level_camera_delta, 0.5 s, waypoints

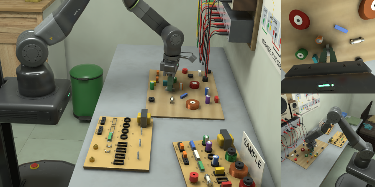R 133 709 1440, 0 100 0, -24 0 -97, 9. Base. Camera 735, 0 46 89, 100 -1 0

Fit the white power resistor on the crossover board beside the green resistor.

R500478500501501500498 B501500500
